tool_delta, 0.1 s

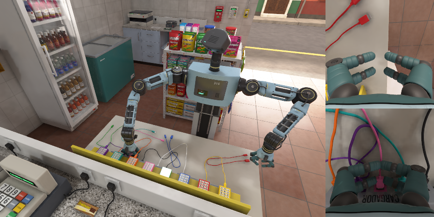R -215 994 764, 0 100 -1, 93 0 -37, 0, tips 19 -4 108, 19 7 108, -19 13 107, -19 -13 107. L 596 917 639, 0 100 0, 92 0 -40, 16, tips 19 16 109, 19 -16 109, -19 -16 109, -19 16 109. Base. Camera 1013, 0 61 80, 100 0 0

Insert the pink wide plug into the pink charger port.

R488501500500500500500t500514486i500478476m500478479r500522479 L499500500500500500501t500500500i500500500m500500500r500501500 B500500500
